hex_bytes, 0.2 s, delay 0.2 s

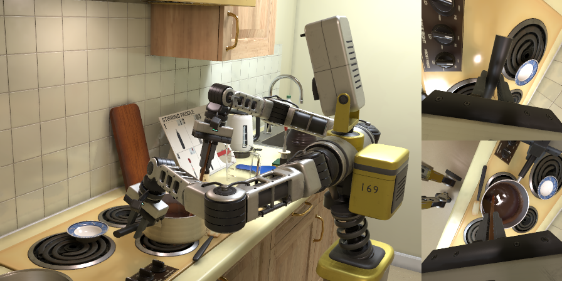R 1 434 1409, -18 98 -12, -96 -20 -19, 9. L -188 581 1245, -37 91 19, -77 -42 48, 23. Base. Camera 673, 1 25 97, 100 -4 0

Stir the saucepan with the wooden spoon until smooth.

6E086880E7C8791802FFF800800800800800800D7B800800800
